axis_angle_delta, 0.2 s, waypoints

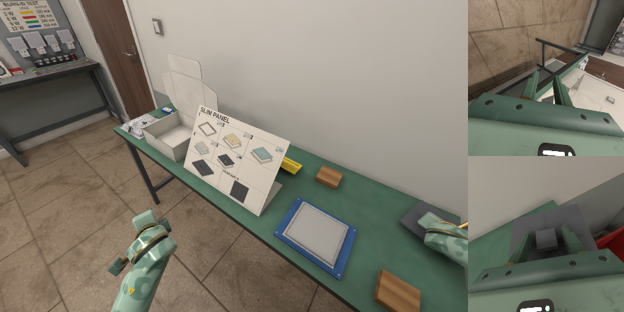R 474 -681 49, 50 -69 -52, -82 -58 -1, 60. L 398 260 125, 60 45 -66, 53 40 75, 30. Base. Camera 128 3 646, 74 3 -67, 4 -100 0

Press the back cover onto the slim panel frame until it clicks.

right position: 0.0 0.0 0.0; gripper: 2.0
left position: 0.0 0.0 0.0
base: 0.0 0.0 0.0
